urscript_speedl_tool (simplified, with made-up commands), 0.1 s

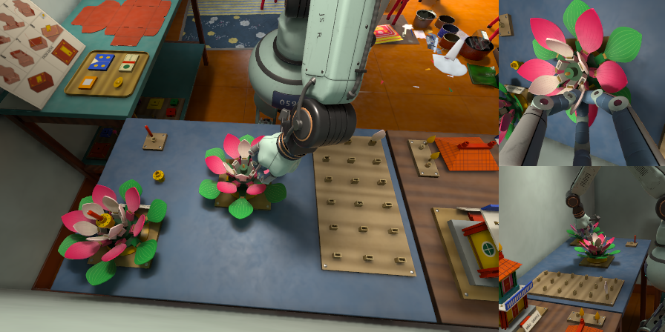R 21 507 292, -34 92 22, 75 40 -53, 0, tips 0 -9 146, 6 5 145, -7 5 145. Base. Camera 652, -1 86 51, 100 1 0

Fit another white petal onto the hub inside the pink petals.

speedl(in_tool([0.003, 0.007, 0.031, 0.06, -0.02, 0.03]), a=5)
rq_move(255)
set_thumb([0.000, 0.000, 0.000])
set_index([0.000, 0.000, 0.000])
set_middle([0.000, 0.000, 0.000])
set_base([0.000, 0.000, 0.00])
